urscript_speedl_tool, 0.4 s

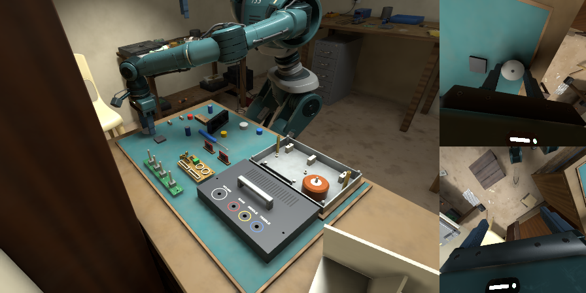R -167 170 1270, 0 100 0, 24 0 -97, 110. L -275 447 754, -1 100 0, -62 -1 78, 48. Base. Camera 477, -4 58 81, 100 6 0

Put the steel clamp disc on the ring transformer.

speedl(in_tool([0.000, 0.000, 0.000, 0.00, 0.00, 0.00]), a=5) # right
rq_move(0) # right
speedl(in_tool([0.000, 0.000, -0.035, 0.00, 0.00, 0.00]), a=5) # left
rq_move(172) # left
set_base([0.000, 0.000, 0.000])
